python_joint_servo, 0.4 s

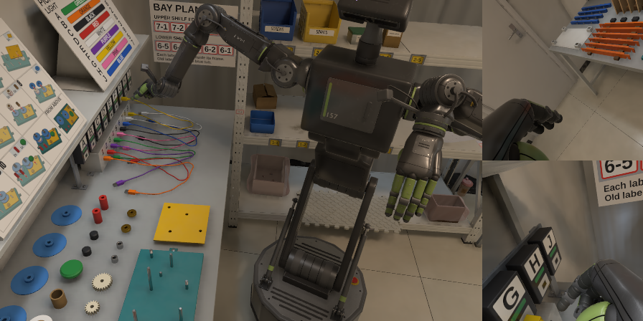R joints 14 113 -85 90 -141 52 29, 65 -844 146, 27 -74 -62, -92 -38 6, 11, tips 15 28 124, 15 66 125, 6 44 74, -10 40 65, -22 40 59. L joints 103 49 -70 115 76 -98 63, 460 177 372, 0 0 -100, -100 0 0, 96, tips 15 12 123, 21 -106 124, 4 -106 125, -13 -107 122, -28 -104 102. Torso joints 456. Base. Camera 1153 124 889, -73 -32 -60, -44 90 6
right.servo_j([0.250, 1.973, -1.488, 1.575, -2.466, 0.912, 0.508])
right.gripper.move(0.011)
right.move_thumb(0.015, 0.028, 0.124)
right.move_index(0.015, 0.066, 0.125)
right.move_middle(0.006, 0.044, 0.074)
right.move_ring(-0.010, 0.040, 0.065)
right.move_little(-0.022, 0.040, 0.059)
left.servo_j([1.794, 0.850, -1.226, 2.014, 1.331, -1.704, 1.102])
left.gripper.move(0.096)
left.move_thumb(0.015, 0.012, 0.123)
left.move_index(0.021, -0.106, 0.124)
left.move_middle(0.004, -0.106, 0.125)
left.move_ring(-0.013, -0.107, 0.122)
left.move_little(-0.028, -0.104, 0.102)
torso.move(0.456)
base.move(0.000, 0.000, 0.000)

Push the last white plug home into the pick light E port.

right.servo_j([0.284, 2.013, -1.668, 1.588, -2.555, 0.798, 0.603])
right.move_thumb(0.015, 0.029, 0.124)
right.move_index(0.015, 0.064, 0.125)
right.move_little(-0.021, 0.039, 0.060)
left.servo_j([1.796, 0.845, -1.227, 2.013, 1.331, -1.706, 1.105])
